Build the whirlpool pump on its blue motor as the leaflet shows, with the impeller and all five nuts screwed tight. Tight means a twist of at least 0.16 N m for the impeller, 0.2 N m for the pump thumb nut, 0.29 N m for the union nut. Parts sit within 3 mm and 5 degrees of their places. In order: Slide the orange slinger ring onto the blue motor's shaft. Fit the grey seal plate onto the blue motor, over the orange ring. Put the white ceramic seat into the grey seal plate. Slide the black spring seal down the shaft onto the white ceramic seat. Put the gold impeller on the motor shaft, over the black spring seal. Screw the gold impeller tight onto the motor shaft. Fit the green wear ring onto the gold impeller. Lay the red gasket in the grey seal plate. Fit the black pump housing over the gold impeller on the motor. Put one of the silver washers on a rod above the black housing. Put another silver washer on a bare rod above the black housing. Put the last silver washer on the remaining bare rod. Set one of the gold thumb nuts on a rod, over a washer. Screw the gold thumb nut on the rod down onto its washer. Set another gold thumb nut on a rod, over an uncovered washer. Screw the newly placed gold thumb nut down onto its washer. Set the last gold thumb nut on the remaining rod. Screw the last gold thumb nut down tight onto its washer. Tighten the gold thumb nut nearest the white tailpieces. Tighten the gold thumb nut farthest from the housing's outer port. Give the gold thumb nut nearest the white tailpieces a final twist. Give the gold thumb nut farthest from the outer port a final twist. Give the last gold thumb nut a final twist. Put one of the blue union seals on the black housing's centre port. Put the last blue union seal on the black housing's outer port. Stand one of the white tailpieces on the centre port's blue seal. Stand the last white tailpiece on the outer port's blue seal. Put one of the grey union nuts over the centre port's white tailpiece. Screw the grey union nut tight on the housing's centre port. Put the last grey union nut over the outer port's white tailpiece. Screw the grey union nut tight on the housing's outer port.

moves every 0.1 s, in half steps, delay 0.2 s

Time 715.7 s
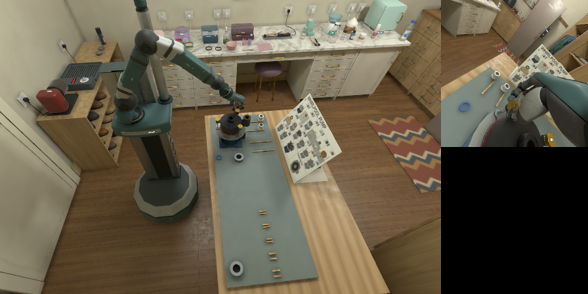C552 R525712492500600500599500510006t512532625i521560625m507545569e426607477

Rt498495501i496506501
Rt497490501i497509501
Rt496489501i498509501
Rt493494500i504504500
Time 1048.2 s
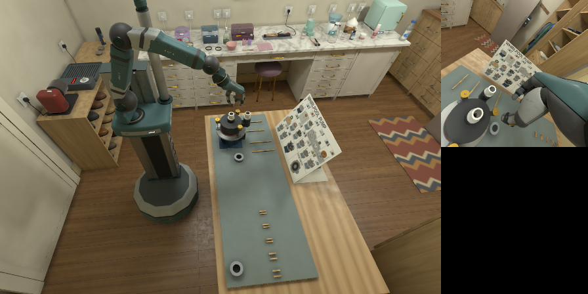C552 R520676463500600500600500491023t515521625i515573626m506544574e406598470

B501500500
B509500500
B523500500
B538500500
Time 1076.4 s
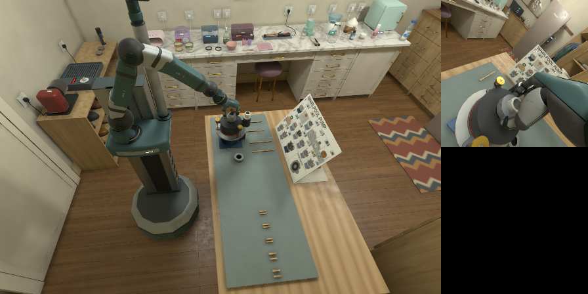C552 R516706474500600500597500523032t514514625i517577626m506545569e419602447

Rt500495500
Rt493497500i506502500
Rt484501500i516499500
Rt478506500i522494500
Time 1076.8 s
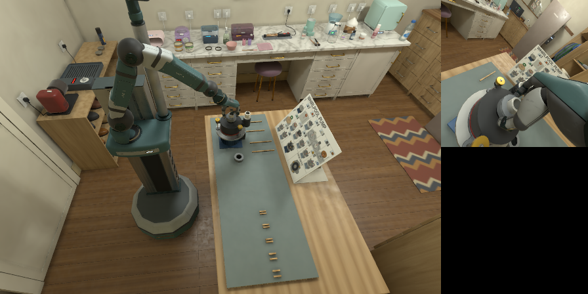C552 R516706474500600500597500523038t518510625i513580626m506545569e419602447

Rt481508499i519492500
Rt491511500i508490500
Rt502513500i498488499
Rt508515500i492486497
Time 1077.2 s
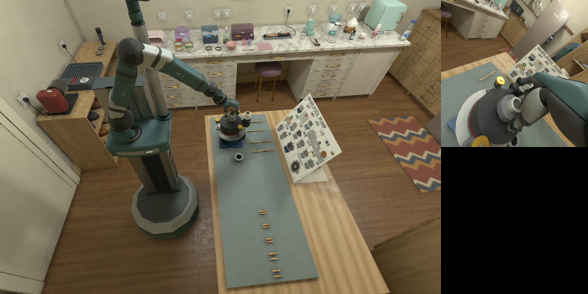C552 R516706474500600500597500522032t496514625i535576626m506545569e419602447

Rt511511501i493489498
Rt512510501i493490498
Rt512509501i492491498
R500500500t513510499i491492497
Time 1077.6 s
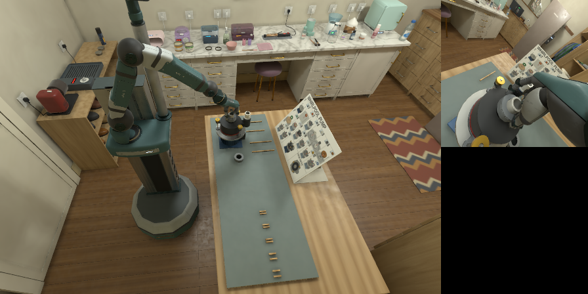C552 R516706474500600500597500522022t495520624i535569625m506545569e419602447

Rt514510499i489491497
Rt516511498i489491497
Rt516512498i490490498
Rt514513498i491488498
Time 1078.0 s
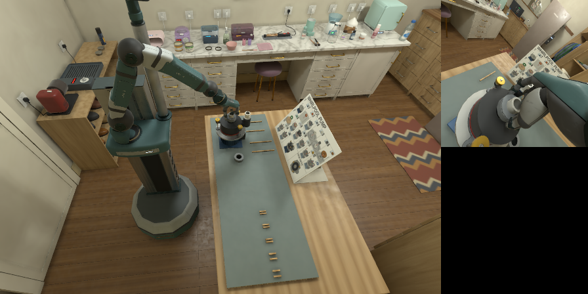C552 R516706474500600500597500523029t503516625i527574626m506545569e419602447

Rt512514498i494487498
Rt505500500i495500500
Rt502497500i497503500
Rt501495500i499504500
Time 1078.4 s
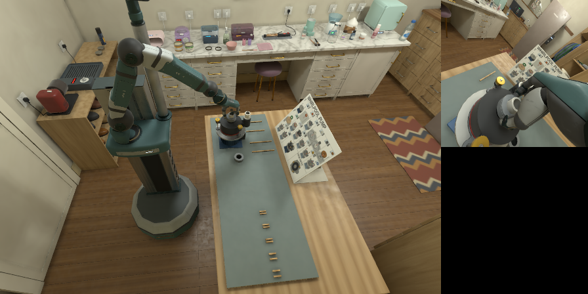C552 R516706474500600500597500523032t516514625i515577626m506545569e419602447

Rt496496500i503503500
Rt488499500i512501500
Rt479504500i519496500
Rt478508499i520492500
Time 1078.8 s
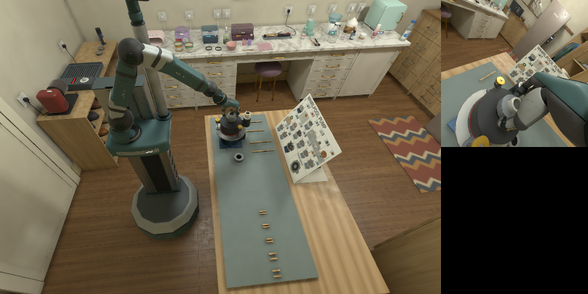C552 R516706474500600500597500523038t517510625i514581626m506545569e419602447

Rt487510499i513491499
Rt498512500i502489499
Rt507515500i495486498
Rt509515500i493486498
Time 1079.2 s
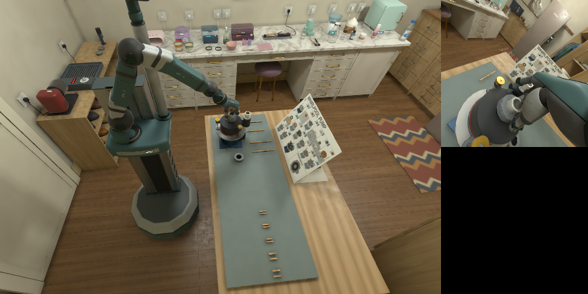C552 R516706474500600500597500522029t493516624i536574626m506545569e419602447

Rt511510501i493490498
Rt512509501i492491498
Rt513509500i491492498
Rt514509499i490492497
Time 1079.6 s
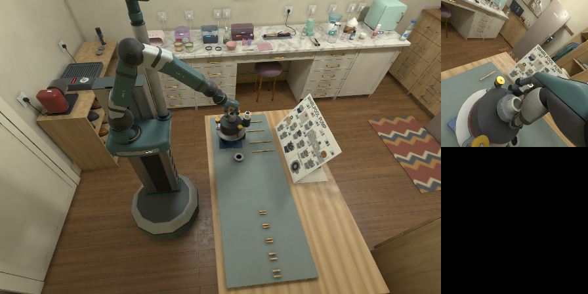C552 R516706474500600500597500522022t496520625i534569626m506545569e419602447

Rt515510498i489491497
Rt516511498i489490497
Rt515513498i490489498
Rt513514498i492488498
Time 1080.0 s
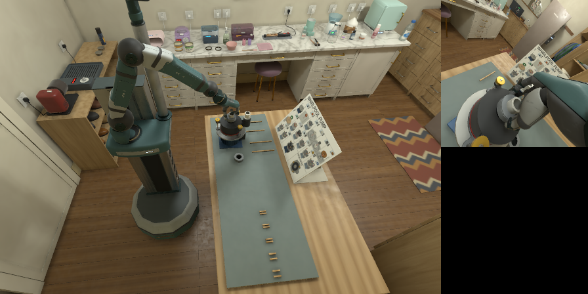C552 R516706474500600500597500523030t505515624i525574626m506545569e419602447

Rt510515498
Rt503498500i497502500
Rt501495500i499504500
R500500500t498495500i501504500
